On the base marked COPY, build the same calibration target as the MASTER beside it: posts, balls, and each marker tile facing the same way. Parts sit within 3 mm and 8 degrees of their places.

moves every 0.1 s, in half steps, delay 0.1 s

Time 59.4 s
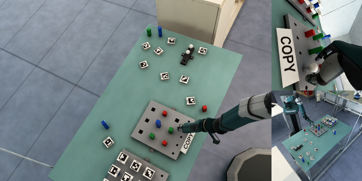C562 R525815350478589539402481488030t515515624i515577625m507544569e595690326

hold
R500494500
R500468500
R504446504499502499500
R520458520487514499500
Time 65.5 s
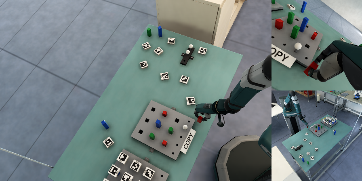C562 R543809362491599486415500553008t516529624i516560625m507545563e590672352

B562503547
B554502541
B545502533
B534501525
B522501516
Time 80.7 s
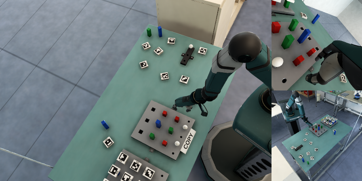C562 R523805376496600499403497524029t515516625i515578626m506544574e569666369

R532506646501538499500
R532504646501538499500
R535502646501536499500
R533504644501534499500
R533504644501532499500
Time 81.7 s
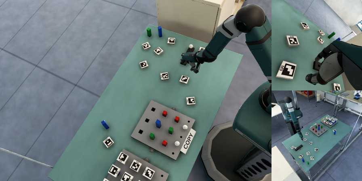C562 R537807445499600500434499575029t515516625i515578626m506544574e581672402

R533504642501522499500
R533504636501520499500
R531504616501516499500
R524502589501512499500
R515502550
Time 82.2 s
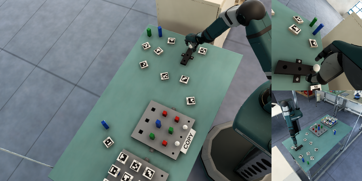C562 R545808478500600500449500586029t515516625i515578626m506544574e587680415

hold
R504500504
hold
hold
hold
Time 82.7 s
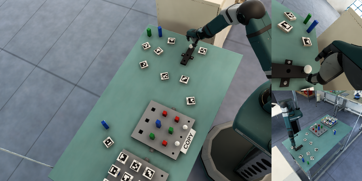C562 R547808485500600500451500587029t515516625i515578626m506544574e588683418

R499500501
hold
hold
hold
R497510500t500506500i500494500
R496522499
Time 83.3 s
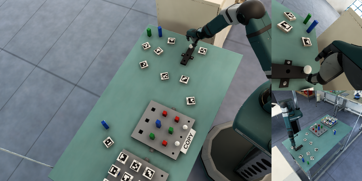C562 R547808485500600500451500587029t515516625i515578626m506544574e588683418

R499528499i500494500
R500528500t500505500i500494500
R500522500t500504500i500494500
R500516500t500505500i500494500
Rt500505500i500494500
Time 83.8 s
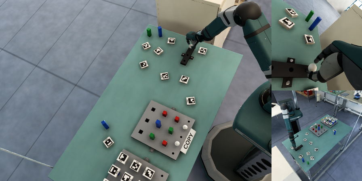C562 R546814485500600500451500587017t515524625i515568626m506544574e587687420

R500502500t500505500i500494500
Rt500505500i500493500
Rt500503499i500496499
Rt501507498i501493498m500500498
Rt501509497i502492497m500500497
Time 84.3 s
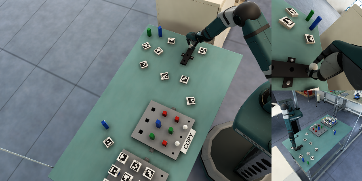C562 R546815485500600500451500587011t515527625i515564626m506544574e586688421

Ri501492497
Rt500510498i501491498m500500497
R500494500m500500497
R500468500m500500497
R499444493
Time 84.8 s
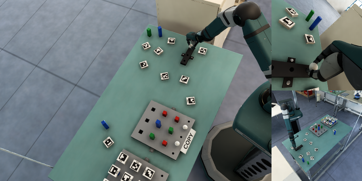C562 R546814485500600500451500587010t515528625i515563626m506544569e586688421

R492448466500496500500t501509498i501490497m500500497
R485468433500492500500
R476484402499486499500
R469488381499482499500m500500497
R468488371500478500500
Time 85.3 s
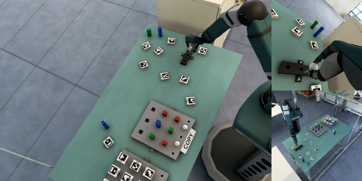C562 R543805470500600500445500583010t515528625i515563626m506544566e587677412

R466488370500478500500
R464490370499476499500m500501498
R464490370499474499500
R465490368499472499500
R464490367499472501500
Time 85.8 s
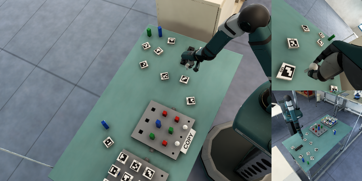C562 R535802438500600501428500569011t515528625i515563626m506545563e583668398

R462490366499470501500
R462490366497468500500
R464488364499466499500
R465488366499466501500
R465490363499464501500
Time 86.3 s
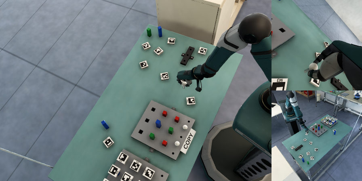C562 R527799405500600501412500547011t515528625i515563626m506545562e579663382

R464490364497464500500
R464488364497464500500
R465488363499464501500
R465488363499462501500
R465490363499464499500
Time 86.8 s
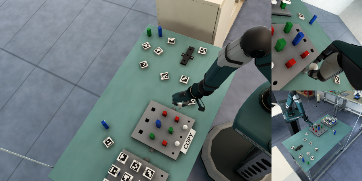C562 R519796372500600501401499517011t515528625i515563626m506545562e577661367

R467490361499464499500
R467492361497466500500
R468498360499466501500
R468506363499468501500
R471526371499472501500
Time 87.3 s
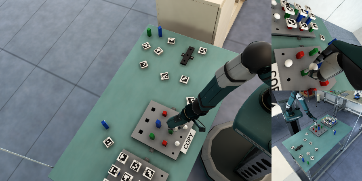C562 R511795339500600501401500486011t515528625i515563626m506545562e575661353

R476548388497478500500
R483562418497484500500
R489560449499490501500
R496540476
R500516489
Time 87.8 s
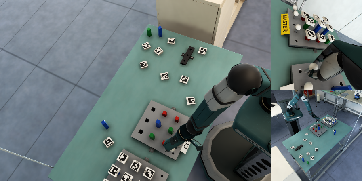C562 R506807319500600501404500471011t515528625i515563626m506545562e565672341

hold
hold
R503506497
R507512496
R506512497
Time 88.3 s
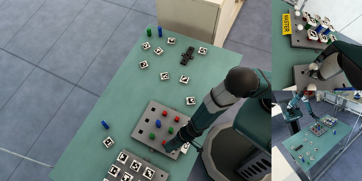C562 R506809318499600500404499471011t515528625i515563626m506545562e563674339

R501510499500500500500
R500508500
R500508500
R500510500
R500514500
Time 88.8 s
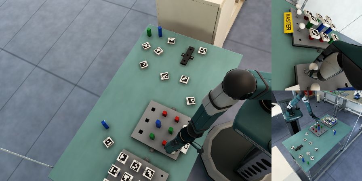C562 R506811318499600500404499471011t515528625i515563626m506545562e561675339

R500516500
R500514500
hold
R501502501
hold
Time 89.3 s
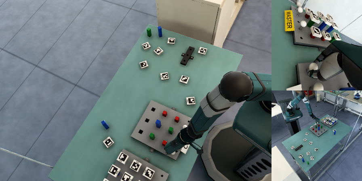C562 R506814318499600500404499471011t515528625i515563626m506545562e559678338

hold
Rt501507498i501493498
Rt500502499i500498499
Rt500499500i500501500
Rt500497500i500503500
Rt500495500i500505500
Rt500486499i500515499m500499505
Rt500490500i500512500m500499504
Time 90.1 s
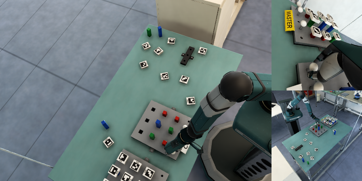C562 R506814318499600500404499471017t515524625i515568626m506545563e559678338

R500498500t500494500i500508500m500500506
Ri500501500m500500506
Rt500501500m500500506
Rm500499505
hold
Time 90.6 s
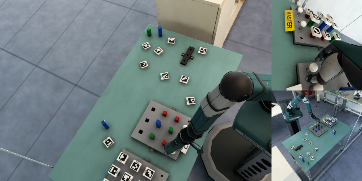C562 R506814318499600500404499471030t515516624i515577625m506544572e559678338

R500496500
R500474500
R500452506499502501500
R500456540496514501500
R500476579494526500500
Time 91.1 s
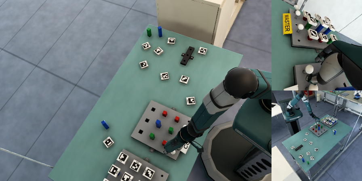C562 R506808319499600499404498472029t515516624i515577625m506543574e562674339

R494488613492538500500
R494488633490544501500
R495488643490548504500
R498490646490548504500
R497492647489550506500
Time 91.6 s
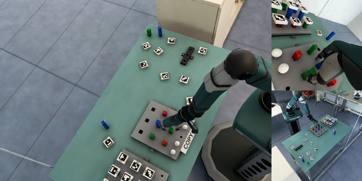C562 R505804348495599491400496508029t515516624i515577625m506543574e564670354

R495496648489550506500
R497498650490548507500
R498498648491546506500
R499498650493546507500
R499498650491546508500
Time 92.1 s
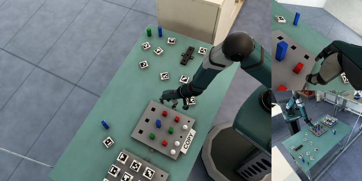C562 R504803384485598485413495549029t515516624i515577625m506543574e565670371

R501500648491544508500
R501500648493542510500
R501498648493540510500
R501498648493540510500
R501500646494538511500
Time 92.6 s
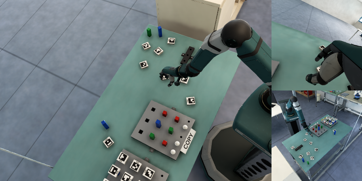C562 R502803420472595485438494578029t515516624i515577625m506543574e568674388

R501500646494536511500
R502498647494536511500
R502498647494534511500
R501498646496532513500
R501500643496530513500
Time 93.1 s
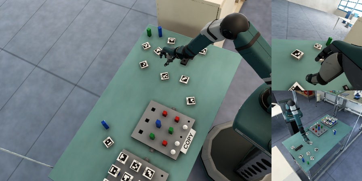C562 R501802456459591490466495594029t515516624i515577625m506543574e570682403

R501500643496530513500
R501498643496530513500
R502498644497528514500
R502500644497526514500
R501500643497526514500
